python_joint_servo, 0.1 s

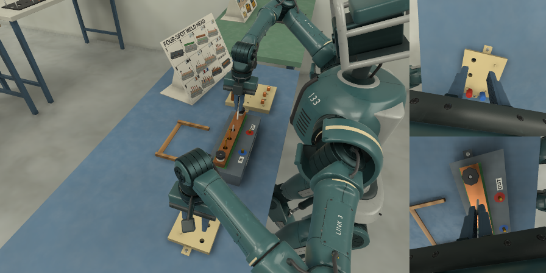R joints 122 29 -109 118 -65 76 -9, 352 -76 143, -1 0 -100, -100 0 1, 5. L joints 113 90 -102 122 -84 100 -58, 329 402 121, 0 1 -100, 100 1 0, 35. Torso joints 347. Base. Camera 184 723 736, 26 -69 -68, -94 -35 -1
right.servo_j([2.131, 0.507, -1.897, 2.059, -1.142, 1.327, -0.153])
right.gripper.move(0.005)
left.servo_j([1.973, 1.573, -1.772, 2.122, -1.473, 1.750, -1.008])
left.gripper.move(0.035)
torso.move(0.347)
base.move(0.000, 0.000, 0.000)

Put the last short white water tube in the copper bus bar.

right.servo_j([2.126, 0.506, -1.900, 2.058, -1.148, 1.324, -0.154])
right.gripper.move(0.000)
